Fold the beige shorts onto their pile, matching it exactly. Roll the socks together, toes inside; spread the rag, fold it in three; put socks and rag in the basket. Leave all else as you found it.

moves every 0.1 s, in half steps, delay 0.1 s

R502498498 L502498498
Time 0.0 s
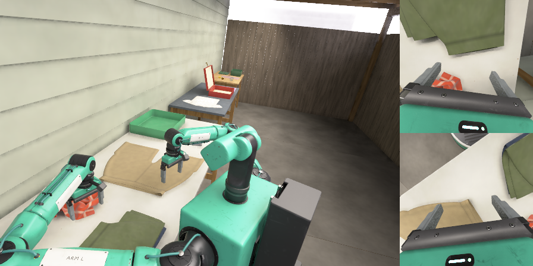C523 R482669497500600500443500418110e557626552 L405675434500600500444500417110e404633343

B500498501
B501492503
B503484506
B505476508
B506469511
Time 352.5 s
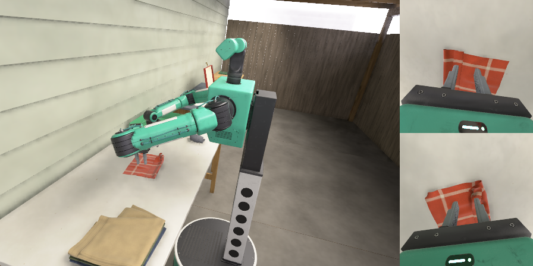C523 R440688608510600499599490486035e495615678 L432688551510599499402511514036e439609463

R502494498501500516500 L500494498501500518500
R502494498501500514500 L502494500503500514500
hold
L502498498500500502500
hold
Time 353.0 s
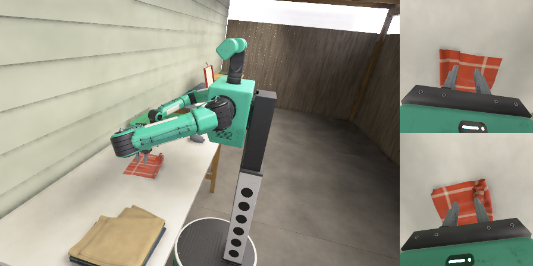C523 R440687608500600500599500486035e498614680 L432687551501600500401501514036e439609461

hold
R508500495 L508500501
R513502491500500502500 L516502501500500502500
R519504486 L524504502
R523506484 L528504502
R524508480500500502500 L532506503500500502500
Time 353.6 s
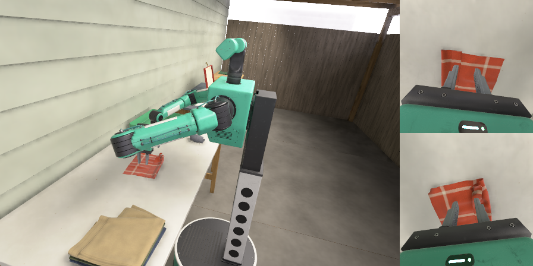C523 R443688606500600500599500486035e498616680 L435688551500600500401500514036e439610462

R526508480500500502497 L535508505500500502497
R528510478500500502500 L537510505500500502500
R530512477500500502500 L539512505500500502500
R530516477 L538514503
R528518480500500502500 L536516503500500502500e501510510
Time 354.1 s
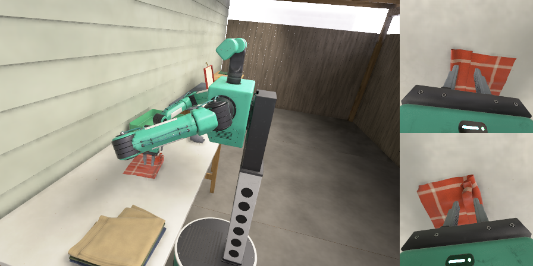C523 R450691601498600500599502486032e499619679 L444691552498600500401498514033e440613463

R527522482 L532520503500500504500
R523524484500500504500 L526522502
R517526487 L522526502
R515530489 L520530500500500502500
R511530493 L514532499
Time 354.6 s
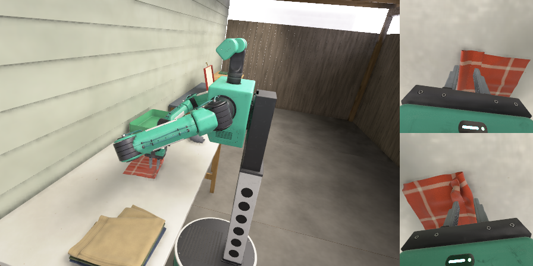C523 R455697596496600500599504486032e500624677 L451697553496600500401496514033e441618465

R508530497 L508530499
R506528500 L506528500
R504526500 L504526498
R502522500 L502522498
R502516500 L502516498
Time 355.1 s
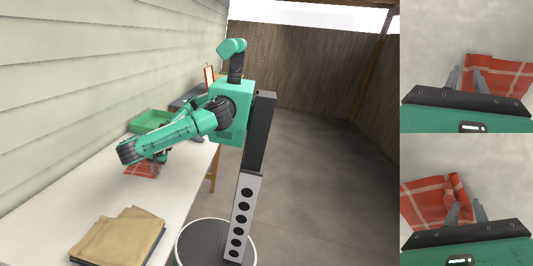C523 R457705596496600500599504486032e501627676 L452705553495600500401495514033e443622466

R502508500 L502508500
hold
hold
hold
R502500500
R502502500 L502500498
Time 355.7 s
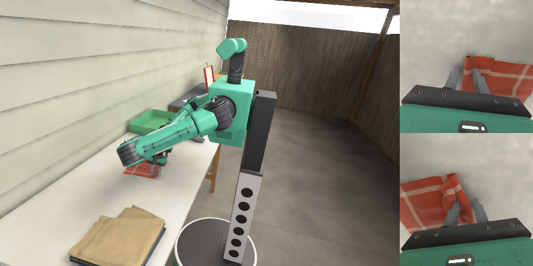C523 R457707596496600500599504486032e501628676 L452707553495600500401495514033e443622466

R502504500 L502502500
L502504500
R502502500 L502504500
R502504500 L502504498
R502504500 L502504500
